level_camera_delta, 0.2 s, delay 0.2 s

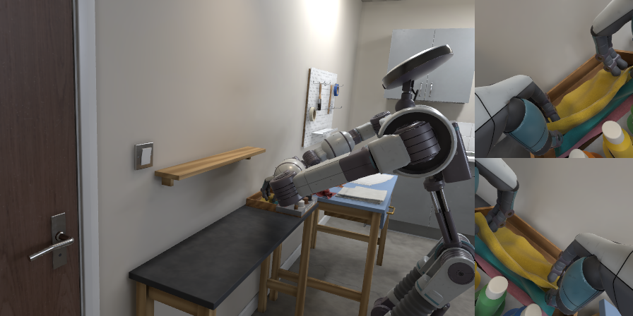R 308 586 2061, -12 99 3, -95 -12 30, 14, tips 21 40 153, 30 75 154, 6 75 154. L 221 583 1895, -9 99 7, 79 12 -61, 14, tips 21 -41 153, 30 -76 154, 6 -76 154. Base. Camera 1437, 1 19 98, 100 -6 0

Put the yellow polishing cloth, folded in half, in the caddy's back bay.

R507499496497500492499t500500500i500500500m500500500 L512499495493500492499t500500500i500501501m500500500 B500500500
